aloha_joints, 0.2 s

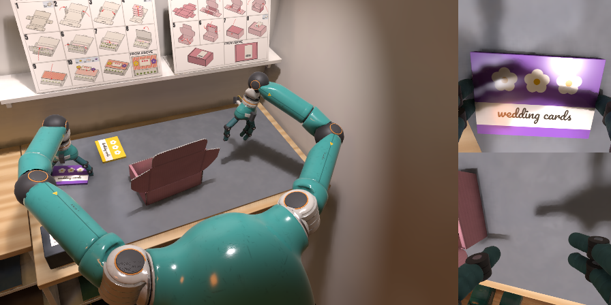R joints 100 80 -53 91 -72 97 -59, 536 -288 157, -2 24 -97, 11 -96 -24, 70, tips 0 -44 146, 12 43 147, -12 43 146. L joints 114 57 -94 54 -74 78 -86, 674 303 24, 4 0 -100, -28 -96 -1, 123, tips 0 71 145, 12 -68 146, -12 -69 147. Torso joints 374. Base. Camera -293 276 1024, 60 -40 -69, -44 -89 13
[1.997, 0.992, -1.634, 0.936, -1.299, 1.356, -1.503, 0.97, 0.000, 0.071, 0.145, 0.012, -0.068, 0.146, -0.012, -0.069, 0.147, 1.751, 1.404, -0.925, 1.582, -1.258, 1.689, -1.028, 0.56, 0.000, -0.044, 0.146, 0.012, 0.043, 0.147, -0.012, 0.043, 0.146, 0.374, 0.000, 0.000, 0.000]

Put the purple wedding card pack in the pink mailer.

[1.997, 0.992, -1.634, 0.938, -1.301, 1.355, -1.501, 0.97, 0.000, 0.072, 0.146, 0.012, -0.062, 0.148, -0.012, -0.065, 0.148, 1.751, 1.404, -0.925, 1.582, -1.258, 1.689, -1.028, 0.56, 0.000, -0.044, 0.146, 0.012, 0.043, 0.147, -0.012, 0.042, 0.146, 0.374, 0.000, 0.000, 0.000]
